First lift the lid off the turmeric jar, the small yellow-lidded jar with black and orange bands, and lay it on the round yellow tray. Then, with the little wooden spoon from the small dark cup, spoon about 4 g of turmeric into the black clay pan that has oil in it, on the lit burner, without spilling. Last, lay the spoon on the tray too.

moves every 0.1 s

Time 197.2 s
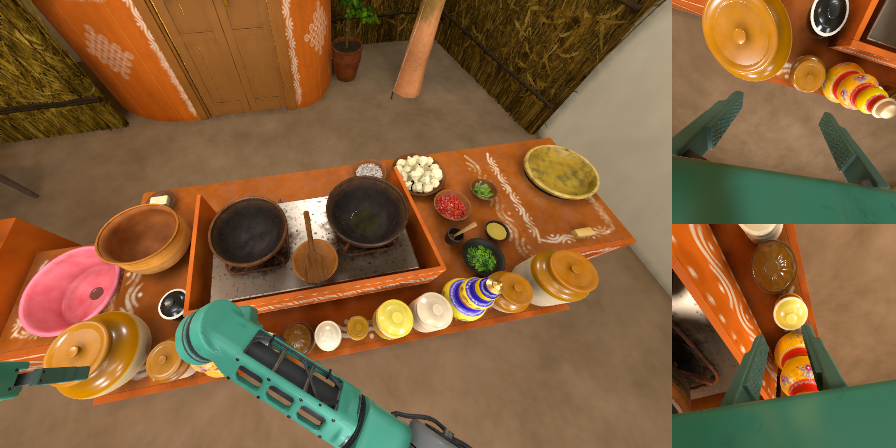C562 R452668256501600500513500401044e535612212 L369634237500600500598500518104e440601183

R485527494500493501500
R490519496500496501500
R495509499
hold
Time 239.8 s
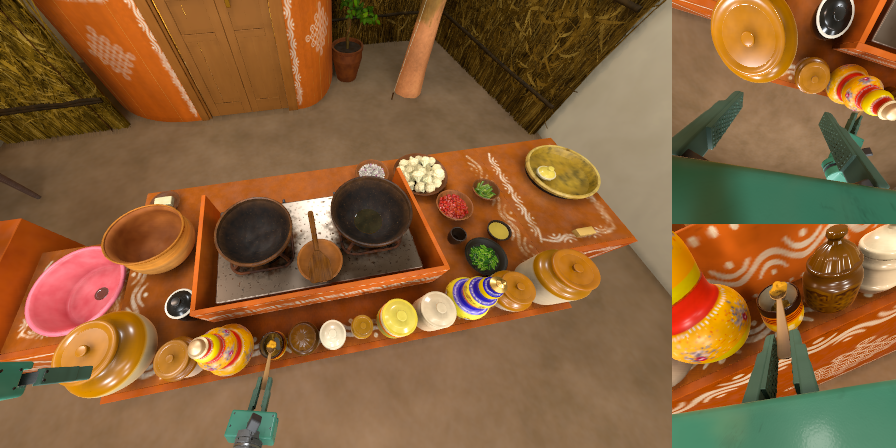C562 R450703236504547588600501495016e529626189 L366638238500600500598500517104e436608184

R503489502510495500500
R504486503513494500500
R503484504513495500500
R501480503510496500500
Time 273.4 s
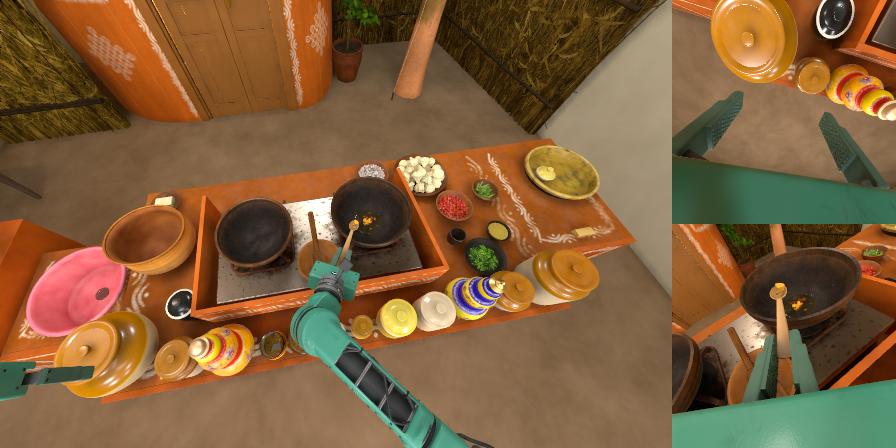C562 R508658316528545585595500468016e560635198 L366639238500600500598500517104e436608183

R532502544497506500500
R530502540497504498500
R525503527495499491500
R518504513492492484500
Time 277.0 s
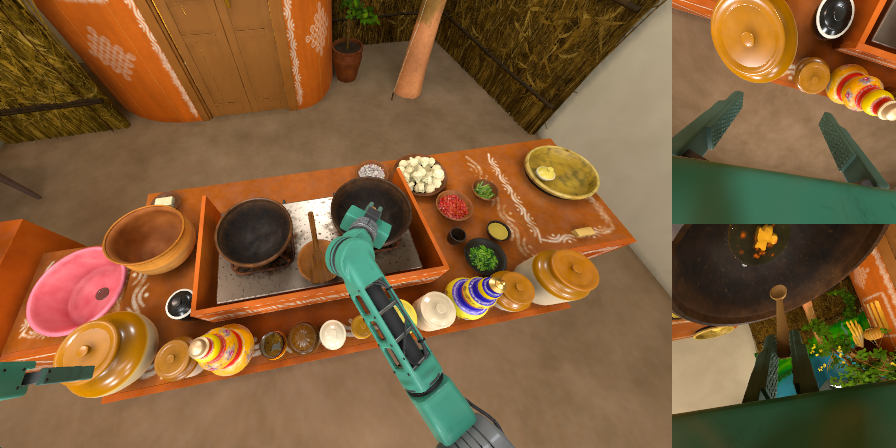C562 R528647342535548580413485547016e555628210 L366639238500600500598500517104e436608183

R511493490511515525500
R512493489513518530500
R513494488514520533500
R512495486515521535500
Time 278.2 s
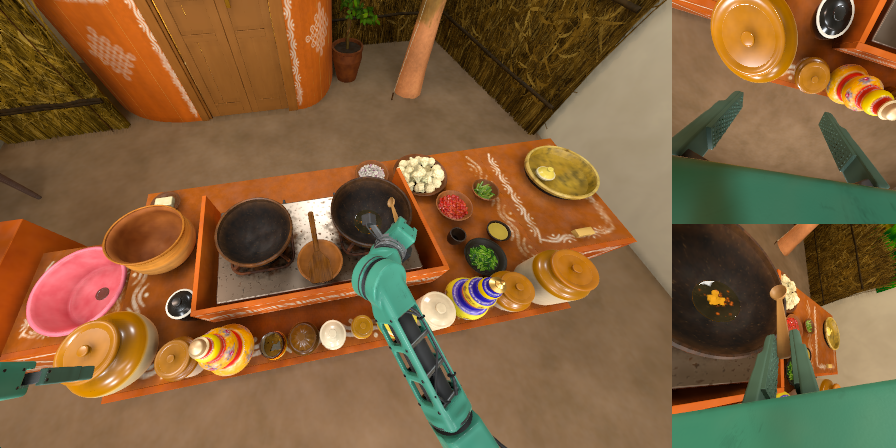C562 R542643327537551577551419530016e563632197 L366639238500600500598500517104e436608184

R515498494511525537500
R513496495511525535500
R512495496510525534500
R510493498509522531500
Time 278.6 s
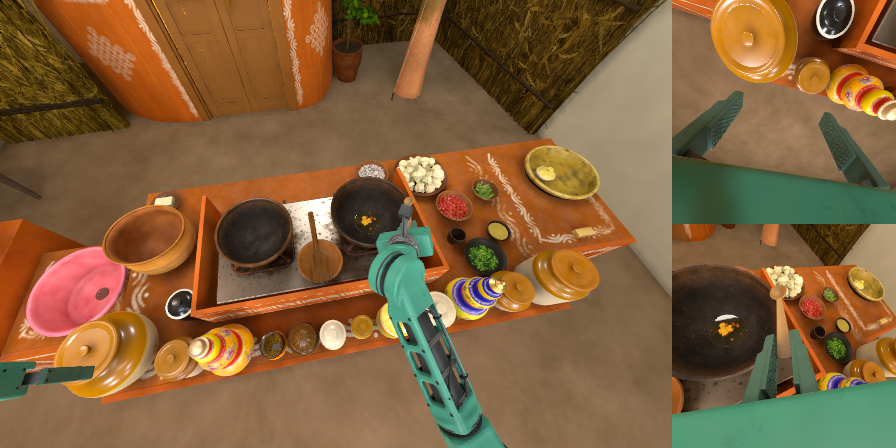C562 R548641324535559573591460489016e564633196 L366639238500600500598500517104e436608184

R509493500508519526500
R508493500507516521500
R506494500506513518500
R505496500504509513500
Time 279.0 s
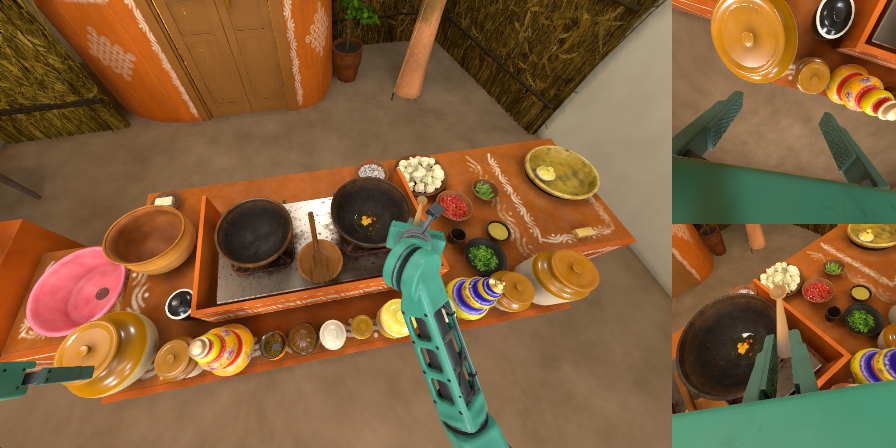C562 R551638324532563571593493464016e564633197 L366639238500600500598500517104e436608183

R503498500502505508500
hold
R500499500501501501500
hold
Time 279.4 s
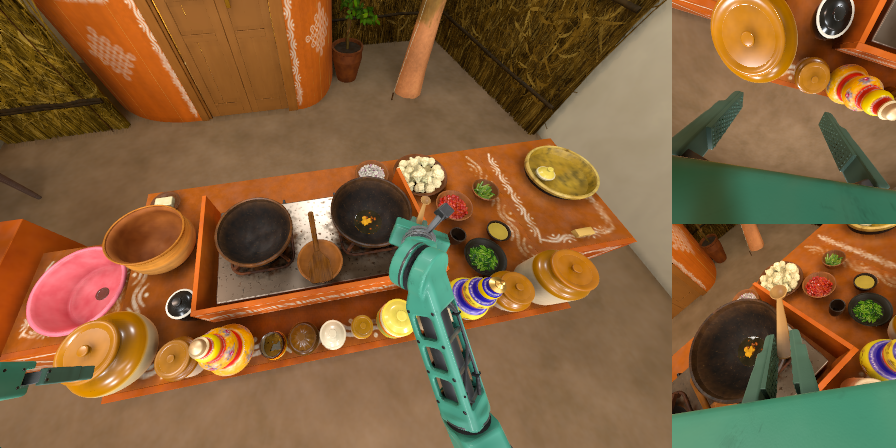C562 R552638324531563571592501460016e564633197 L366639238500600500598500517104e436608183

R500500500
hold
B500499500
B501495500
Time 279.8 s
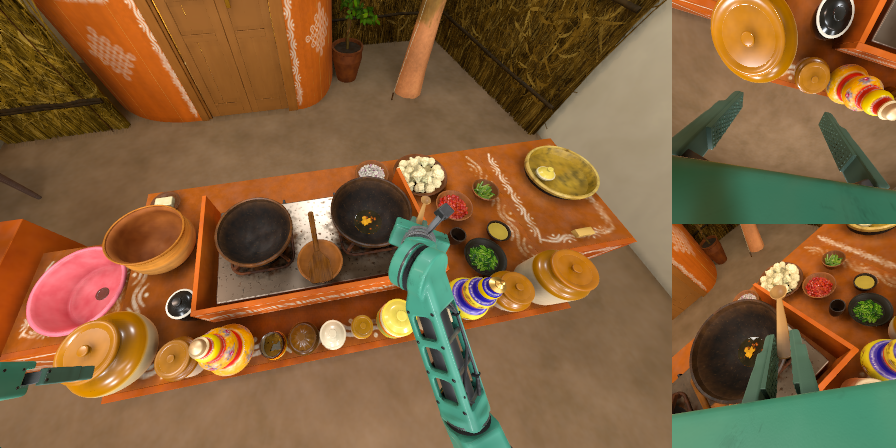C562 R552638324531563571591501460016e564633197 L366639238500600500598500517104e436608183

B503490500
B504484500
B505478500
B507473500
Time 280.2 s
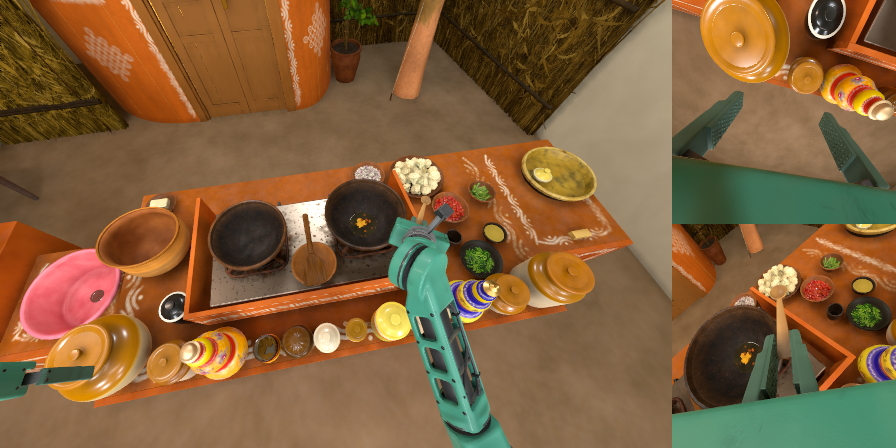C562 R558635323531563571591501459016e570630196 L372636238500600500599500517104e442606183

B508468500
B509464500
B510459500
B511454500
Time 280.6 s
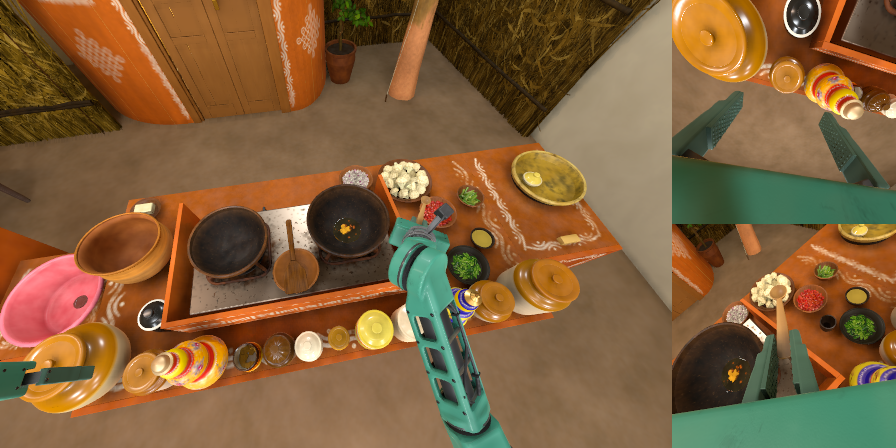C562 R555642328531563571591501459016e567637201 L369642242500600500599500517104e439612188

B512450500
B513447500
B514442501
B515439501
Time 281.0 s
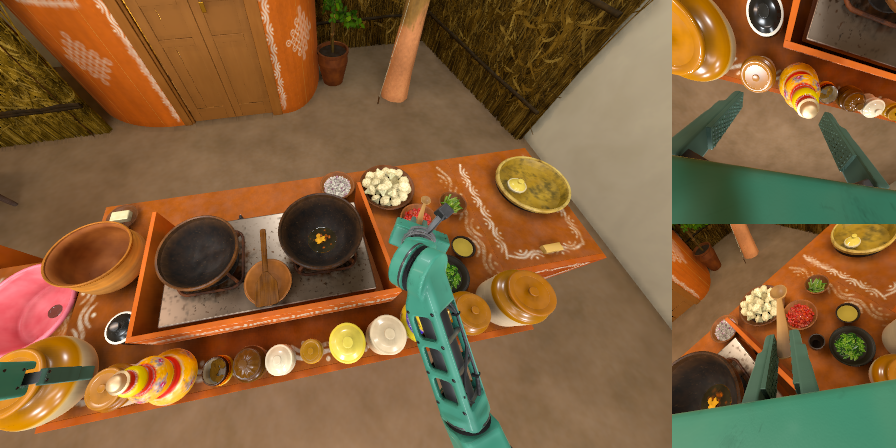C562 R552637324530563571592501460016e565632197 L367637237500600500598500518104e437607183

B516436500
B516434500
B517431500
B517430500
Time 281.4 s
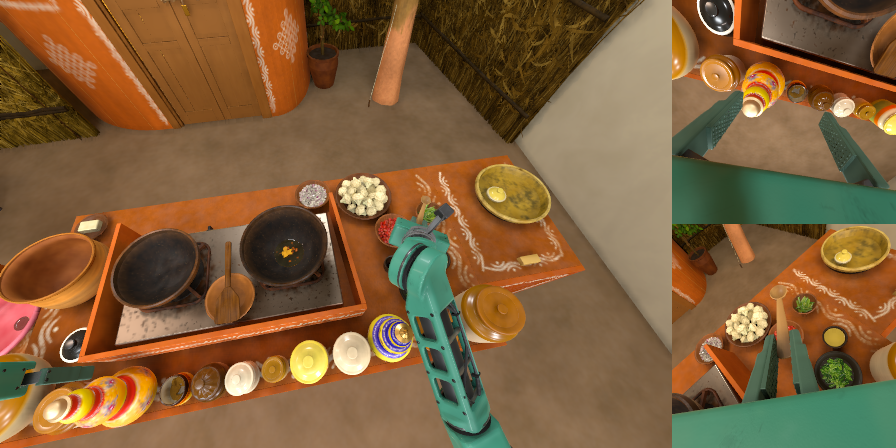C562 R556636329531563571592501460016e569631202 L371637242500600500598500518104e441606188

B518429500
B518428500
B518428500
B518428500
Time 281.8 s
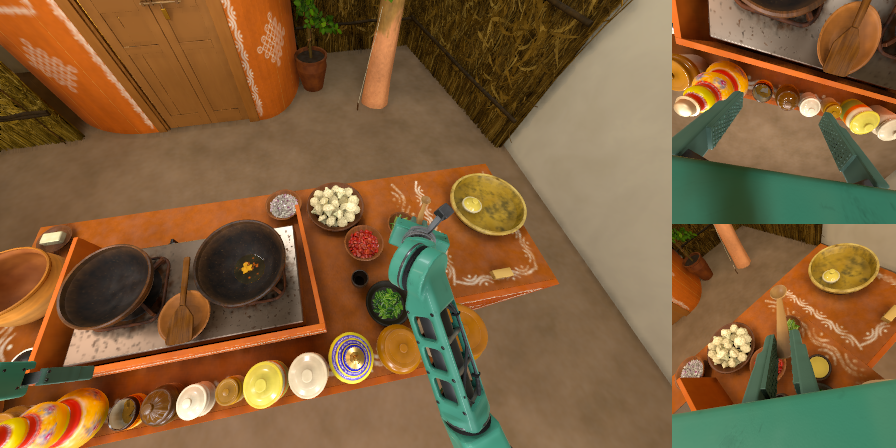C561 R559637330531563571591501459016e570632202 L373638244500600500599500517104e442607189

B518427501
B517429501
B517430500
B517430500
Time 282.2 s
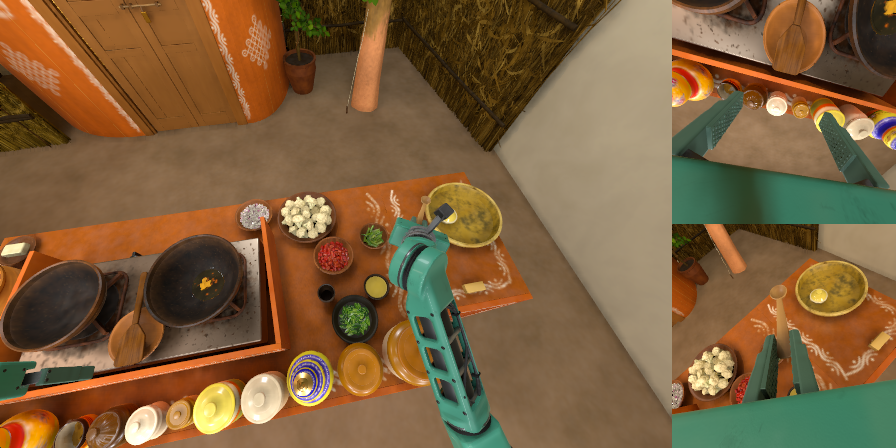C561 R558641327531563571592501460016e570635200 L372641240500600500598500518104e443611186

B517432500
B516436500
B515439500
B514442500
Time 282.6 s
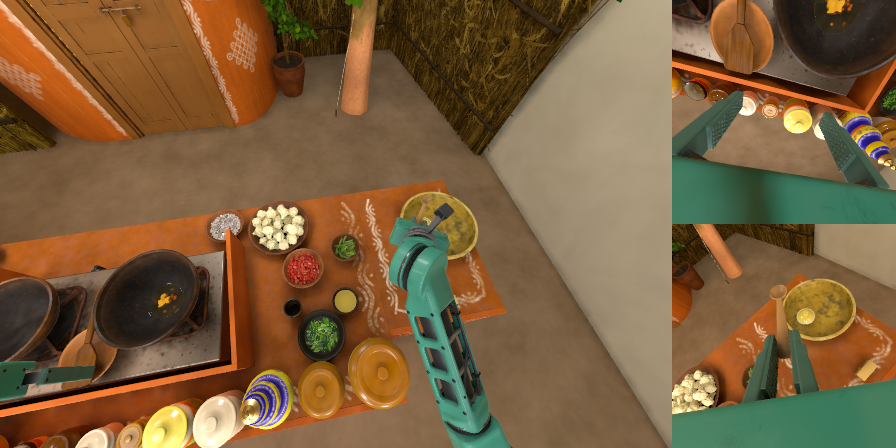C562 R557634327531563571592501460016e570629200 L371635241500600500598500518104e442605187

B513445500
B513449500
B512453500
B510457500
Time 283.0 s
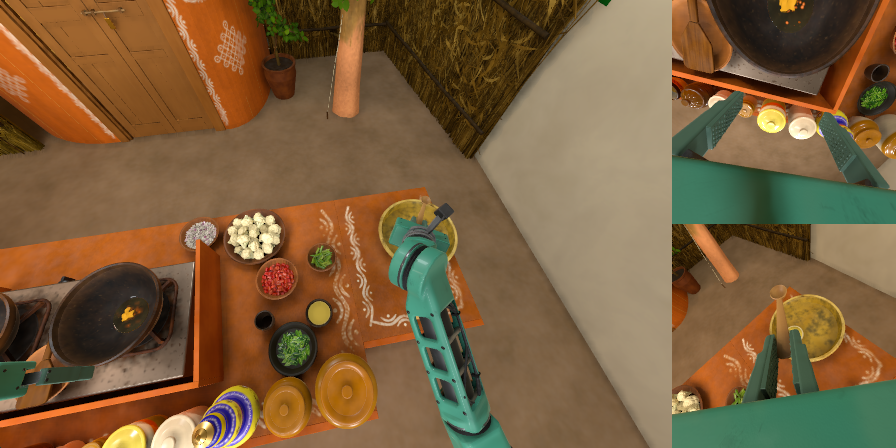C561 R556634326531563571592501460016e567629199 L370635240500600500598500518104e439604185

B509461500
B508467500
B507472500
B506477500
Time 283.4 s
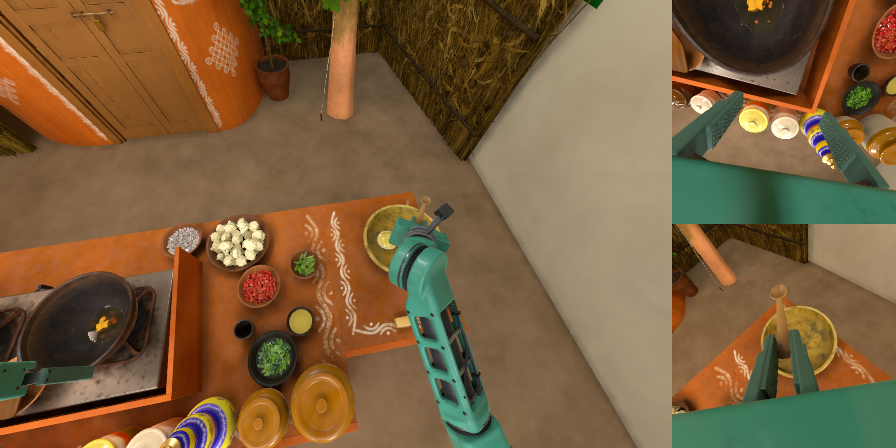C562 R557637325531563571591501460016e568632197 L370638239500600500598500517104e440608184

B505482501
B503488501
B501493500
hold
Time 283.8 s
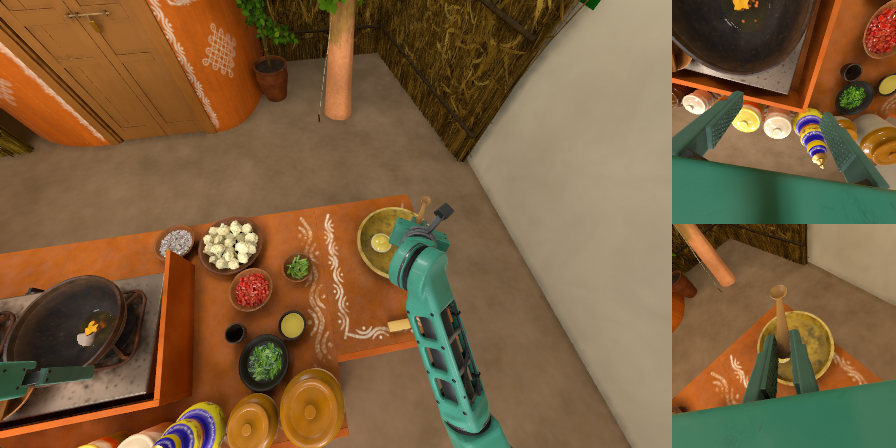C562 R558635327531563571592501460016e570630200 L372636240500600500598500518104e442606186

hold
hold
hold
hold
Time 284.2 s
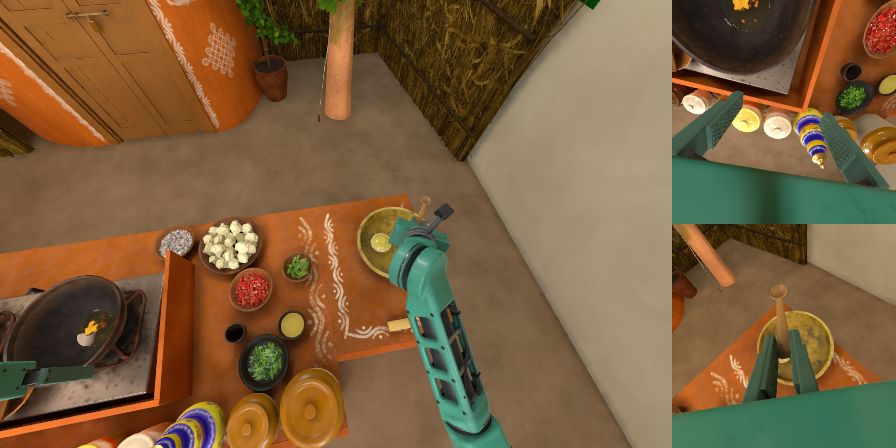C562 R558635327531563571592501460016e570630200 L372636240500600500598500518104e442606186

R501508501
R502518502
R504532502
R506542503
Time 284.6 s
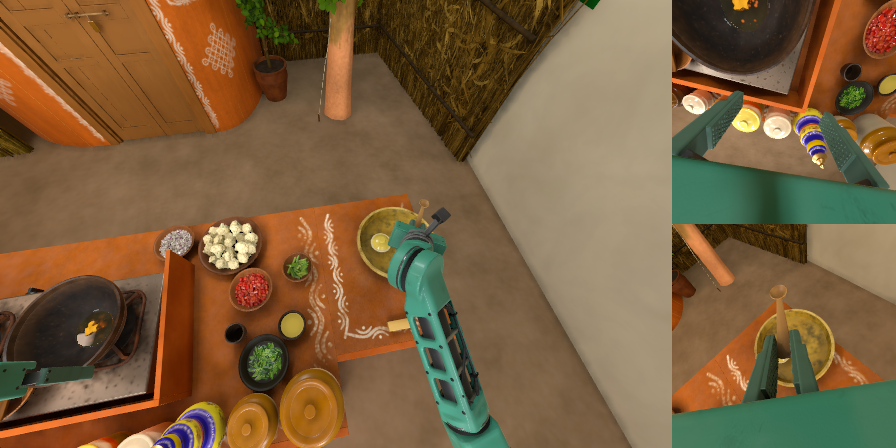C562 R559642328531563571592501460016e571631198 L372636240500600500598500518104e442606186

R507552504
R507556505
R507558505
R506559504
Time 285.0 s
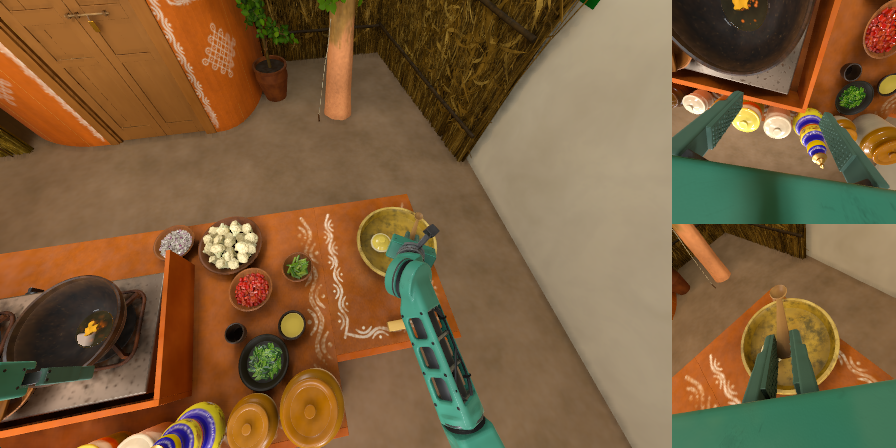C562 R562664330531563571591501460016e572633195 L372636240500600500598500518104e442606186

R505559504
R504557503
R502553501
R501548500
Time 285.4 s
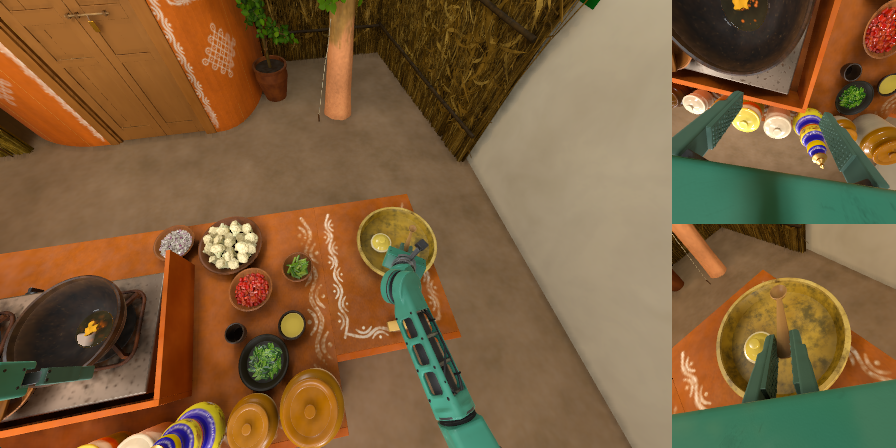C562 R564688331531563571591501460016e571634196 L372636240500600500598500518104e442606186

R500535500
R500522500
R500510500
R500504500
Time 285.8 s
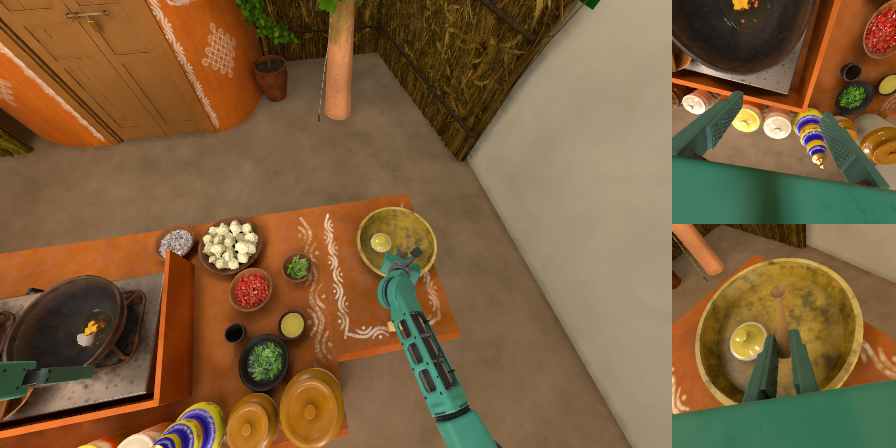C562 R564698331531563571592501460016e571635198 L372636240500600500598500518104e442606186

hold
hold
R502507501
R504515502
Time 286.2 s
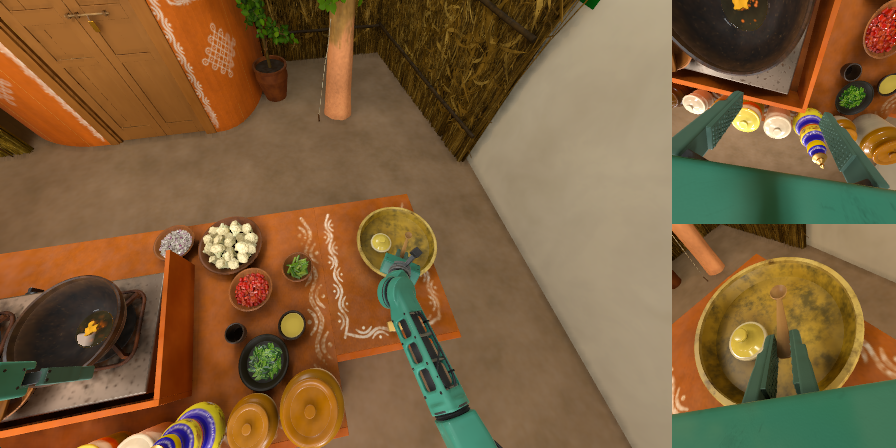C562 R564699331531563571592501460016e571635198 L372636240500600500598500518104e442606186

R507523502
R509526503501500499500
R508524502
R504518501
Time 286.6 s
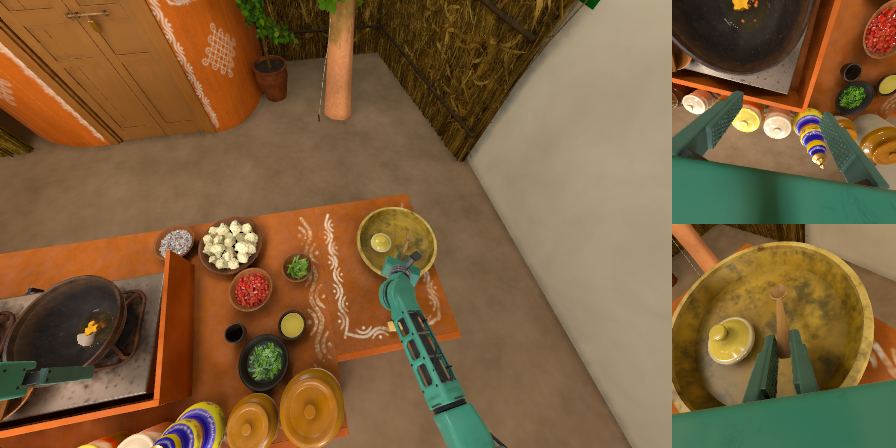C562 R567708332531563571592500460016e570635202 L372636240500600500598500518104e442606186

R501514500
R500511500500499500512
R500507500
hold
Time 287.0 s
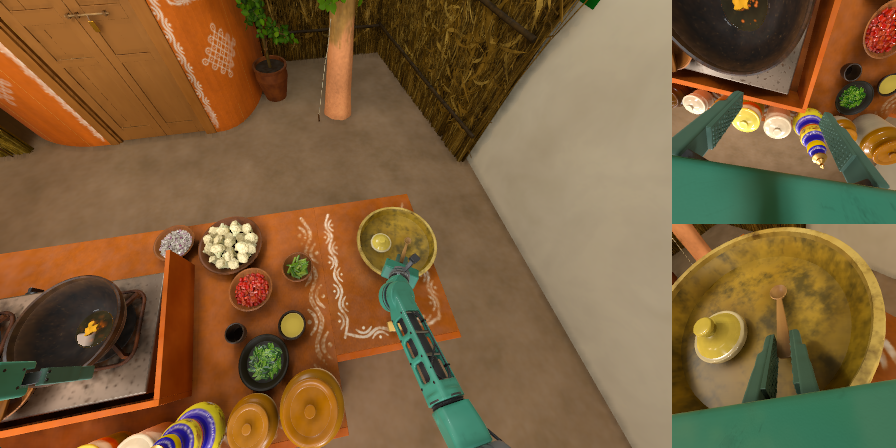C562 R567714332531562572592500460016e570635203 L372636240500600500598500518104e442606186

R500500500
hold
hold
hold
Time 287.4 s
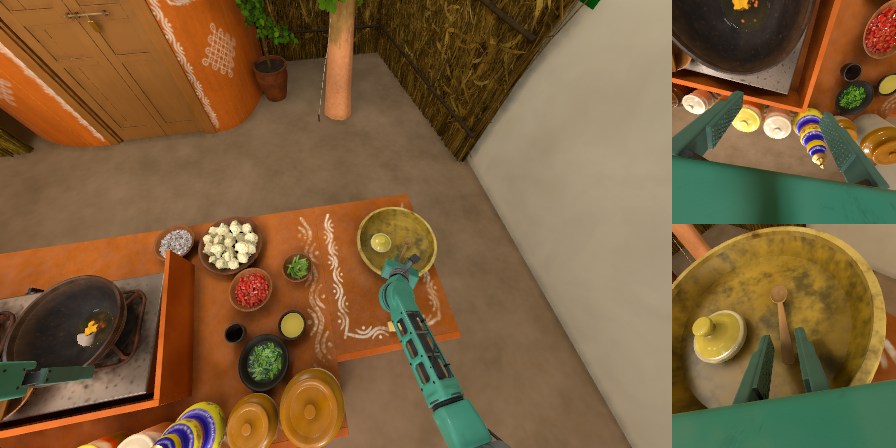C562 R567714332531562572592500461028e570635203 L372636240500600500598500518104e442606186

hold
R499492499
R499483497
R498470495
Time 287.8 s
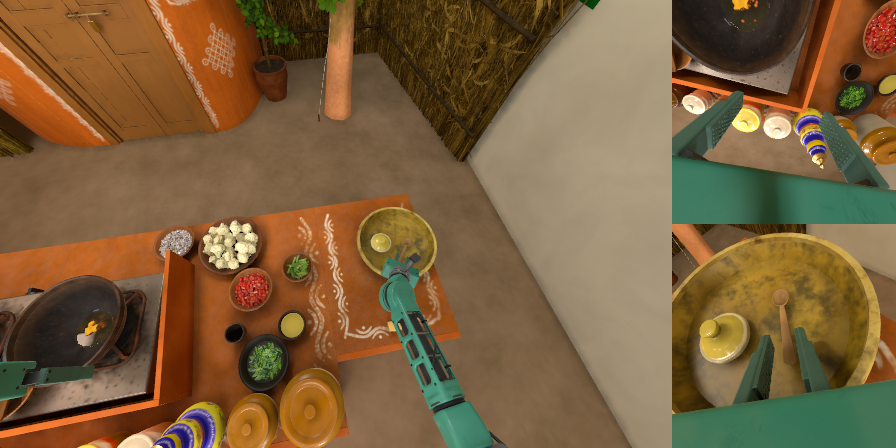C562 R567711332531562572592500461028e570635201 L372636240500600500598500518104e442606186

R497460492500501500540
R495450490500501500540
R494447487500500500540
R494445485500500500540
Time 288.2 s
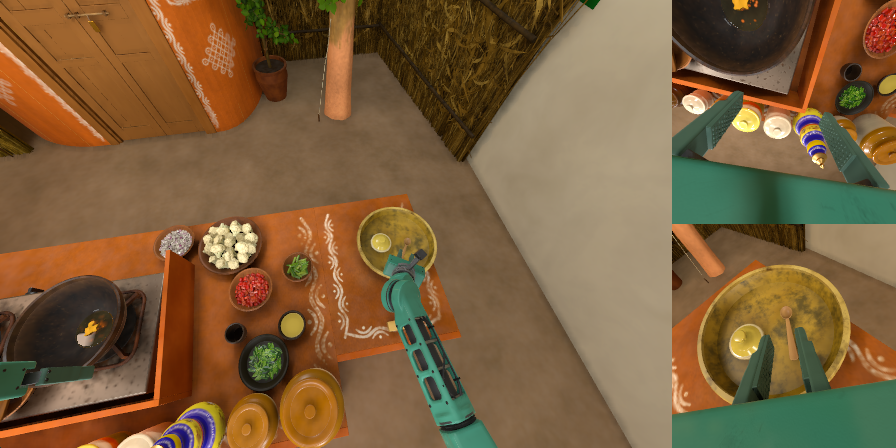C562 R565692327531562572592500460030e572634193 L372636240500600500598500518104e442606186

R494446484500500500540
R494449486500500500540
R495456487499500500540
R496467491499500500540
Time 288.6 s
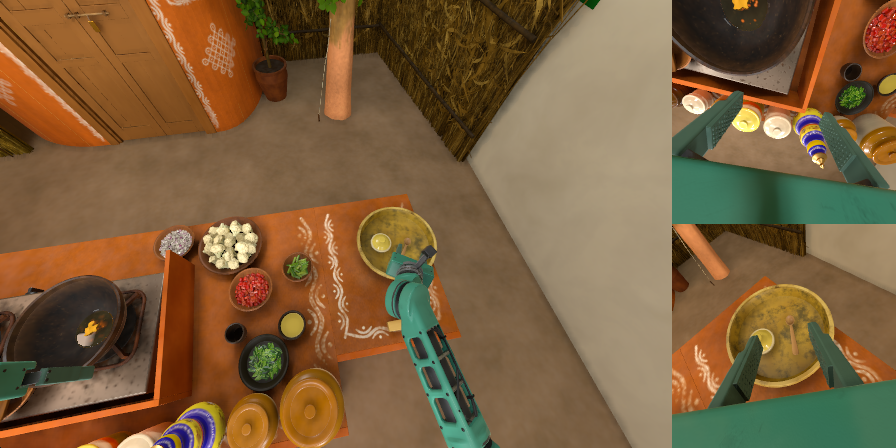C562 R563671321530563572592501461065e575632186 L372636240500600500598500518104e442606186

R498479494500501500539
R499489497
hold
hold
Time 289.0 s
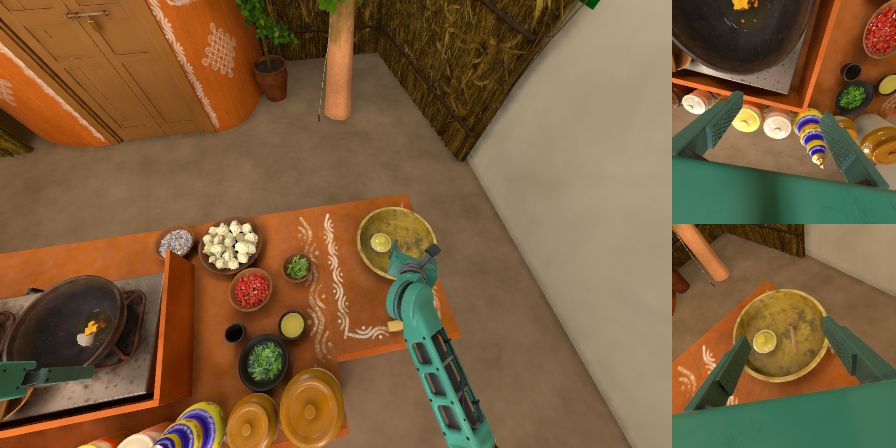C562 R562665319531563572592501460101e575632186 L372636240500600500598500518104e442606186

hold
hold
hold
hold
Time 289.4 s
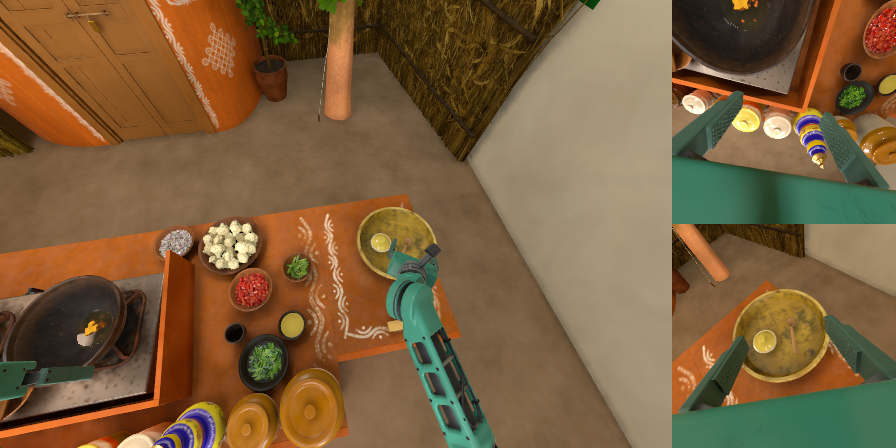C562 R562666320531563572592501460104e575632186 L372636240500600500598500518104e442606186

hold
hold
hold
hold
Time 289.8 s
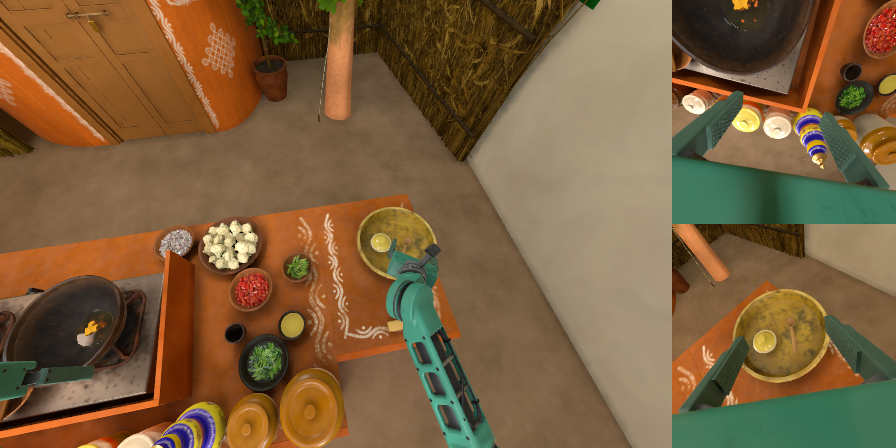C562 R562666320531563572592501460104e575632186 L372636240500600500598500518104e442606186

hold
hold
hold
hold
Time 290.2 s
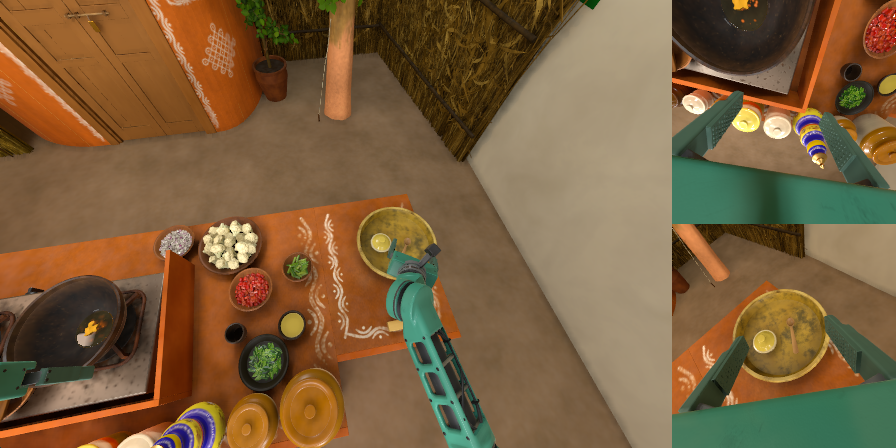C562 R562666320531563572592501460104e575632186 L372636240500600500598500518104e442606186

hold
hold
hold
hold
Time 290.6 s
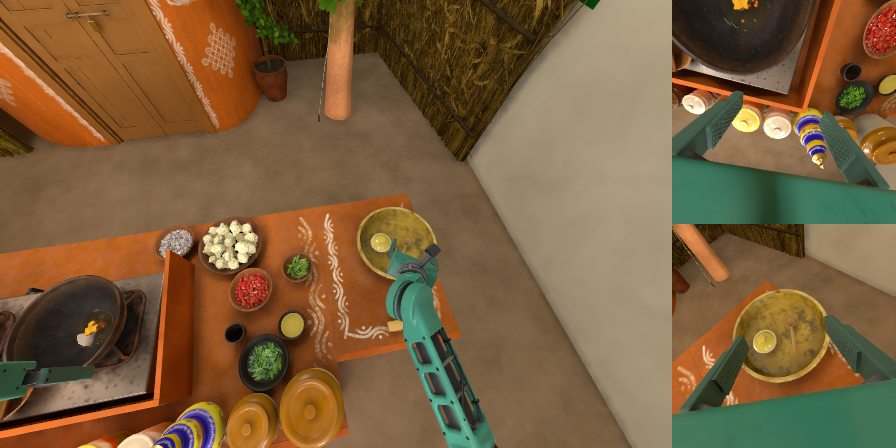C562 R562666320531563572592501460104e575632186 L372636240500600500598500518104e442606186

done
